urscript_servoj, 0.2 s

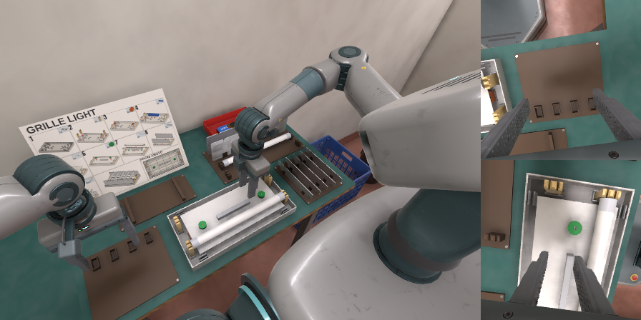R joints 94 25 -100 126 -92 81 10, 440 -55 90, -1 0 -100, -100 -3 1, 40. L joints 127 70 -124 139 99 -81 -114, 395 344 165, 0 0 -100, -3 100 0, 100. Torso joints 618. Base. Camera 54 221 734, 57 -37 -73, -51 -86 3
servoj([1.6456, 0.4295, -1.7530, 2.2042, -1.6031, 1.4052, 0.1741]) # right
rq_move(174) # right
servoj([2.2090, 1.2178, -2.1644, 2.4235, 1.7197, -1.4222, -1.9812]) # left
rq_move(57) # left
set_torso([0.618])
set_base([0.000, 0.000, 0.0000])

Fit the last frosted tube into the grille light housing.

servoj([1.6411, 0.5332, -1.7652, 2.1238, -1.6035, 1.4032, -0.0091]) # right
servoj([2.2114, 1.2184, -2.1633, 2.4228, 1.7223, -1.4245, -1.9825]) # left
